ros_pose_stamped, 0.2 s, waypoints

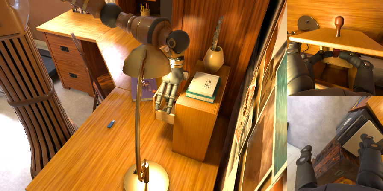R 699 -237 354, 0 0 -100, 0 100 0, 126, tips 0 -75 145, 23 74 147, 0 74 147, -23 74 147. L 523 648 240, 14 -14 -98, -69 69 -20, 12, tips 0 17 129, 23 -88 139, 0 -12 131, -23 -87 140. Camera 1078 364 816, -71 22 -67, 33 94 -4
right_pose: {position: {x: 0.6991, y: -0.2370, z: 0.3543}, orientation: {x: 0.000, y: -1.000, z: 0.000, w: 0.000}}
right_gripper: {position: 0.1261}
right_thumb: {thumb_x: 0.0000, thumb_y: -0.0753, thumb_z: 0.1451}
right_index: {index_x: 0.0230, index_y: 0.0736, index_z: 0.1467}
right_middle: {middle_x: 0.0000, middle_y: 0.0736, middle_z: 0.1467}
right_ring: {ring_x: -0.0230, ring_y: 0.0736, ring_z: 0.1467}
left_pose: {position: {x: 0.5231, y: 0.6477, z: 0.2399}, orientation: {x: -0.381, y: 0.919, z: -0.094, w: 0.039}}
left_gripper: {position: 0.0116}
left_thumb: {thumb_x: 0.0000, thumb_y: 0.0174, thumb_z: 0.1293}
left_index: {index_x: 0.0230, index_y: -0.0883, index_z: 0.1391}
left_middle: {middle_x: 0.0000, middle_y: -0.0120, middle_z: 0.1310}
left_ring: {ring_x: -0.0230, ring_y: -0.0871, ring_z: 0.1402}

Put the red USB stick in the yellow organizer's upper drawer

right_pose: {position: {x: 0.6988, y: -0.2369, z: 0.3545}, orientation: {x: 0.000, y: -1.000, z: 0.000, w: 0.000}}
left_pose: {position: {x: 0.5271, y: 0.6434, z: 0.2184}, orientation: {x: -0.381, y: 0.919, z: -0.093, w: 0.040}}
left_gripper: {position: 0.0000}
left_thumb: {thumb_x: 0.0000, thumb_y: 0.0142, thumb_z: 0.1274}
left_index: {index_x: 0.0230, index_y: -0.0884, index_z: 0.1390}
left_middle: {middle_x: 0.0000, middle_y: -0.0070, middle_z: 0.1281}
left_ring: {ring_x: -0.0230, ring_y: -0.0870, ring_z: 0.1406}
